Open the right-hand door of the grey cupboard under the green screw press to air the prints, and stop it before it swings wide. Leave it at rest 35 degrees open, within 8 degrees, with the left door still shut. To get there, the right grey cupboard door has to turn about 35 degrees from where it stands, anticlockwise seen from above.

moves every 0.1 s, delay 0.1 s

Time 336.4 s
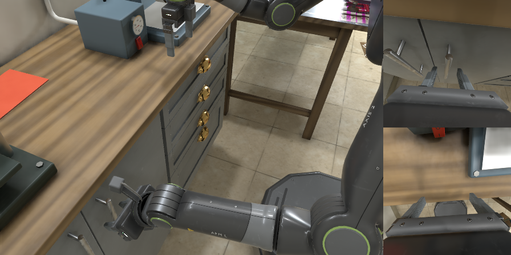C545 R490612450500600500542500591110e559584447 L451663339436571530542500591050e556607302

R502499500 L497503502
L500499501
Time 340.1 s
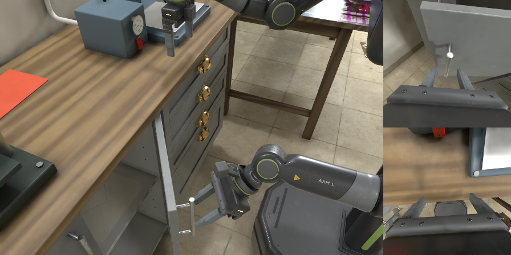C545 R490612450500600500542500591110e559584447 L501658339430571488483500599050e608615318

L533475507
L528481505
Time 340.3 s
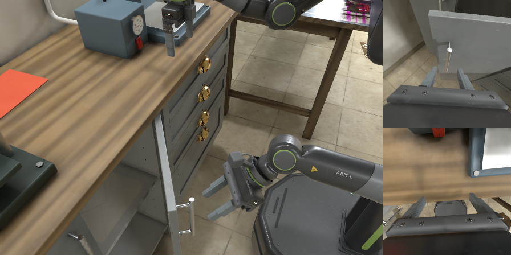C545 R491612450500600500542500591110e559584447 L509652340430571488483500599050e615614321

L521487504
L512493502
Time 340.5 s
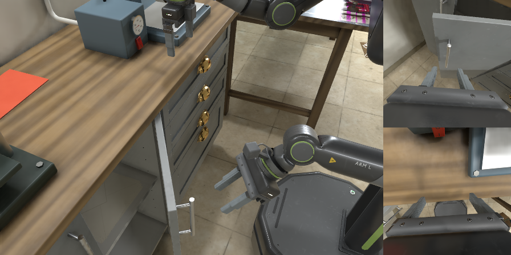C545 R491612450500600500542500591110e559584447 L515648341430571488483500598050e623611325

hold
hold
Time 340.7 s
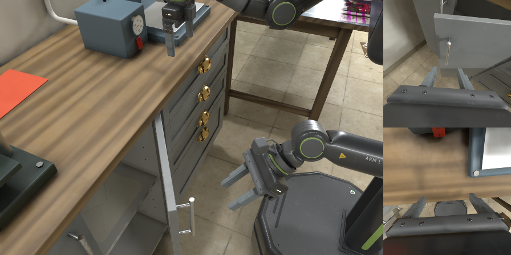C545 R491612450500600500542500591110e559584447 L518646342430571488483500599050e626610328

hold
hold
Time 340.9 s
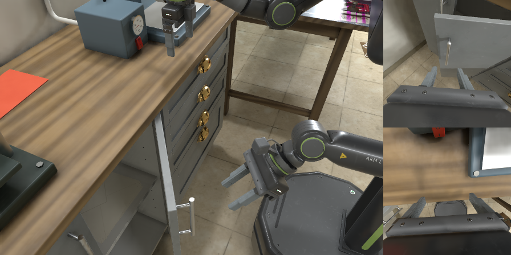C545 R490612450500600500542500591110e559584447 L518646342430571488483500599050e626610328

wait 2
L502500501
hold
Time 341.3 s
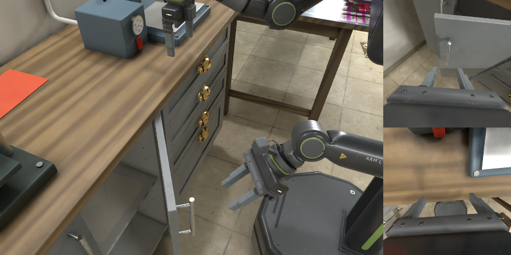C545 R490612450500600500542500591110e559584447 L518646342430571488483500599050e626610327

hold
hold
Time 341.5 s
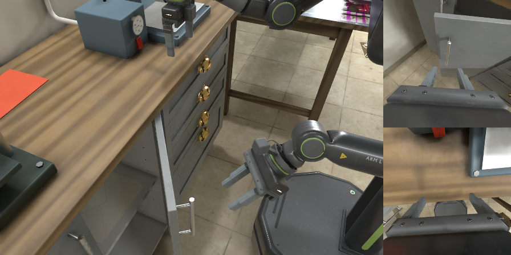C545 R490612450500600500542500591110e559584447 L518647342430571488483500599050e627610328

hold
hold
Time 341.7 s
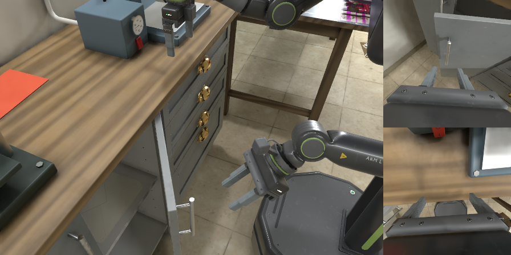C545 R490612450500600500542500591110e559584447 L518647342430571488483500599050e627610328

hold
hold
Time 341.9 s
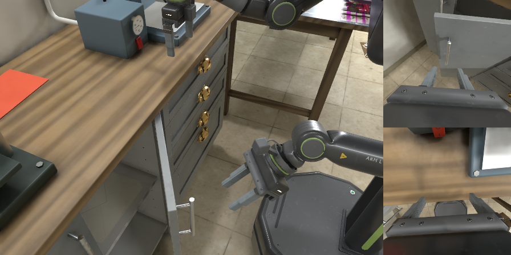C545 R490612450500600500542500591110e559584447 L518647342430571488483500599050e627610328

hold
hold
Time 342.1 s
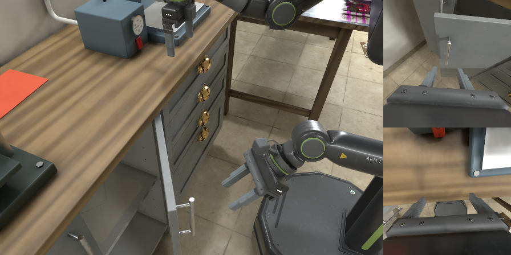C545 R490612450500600500542500591110e559584447 L518647342430571488483500599050e627610328

done
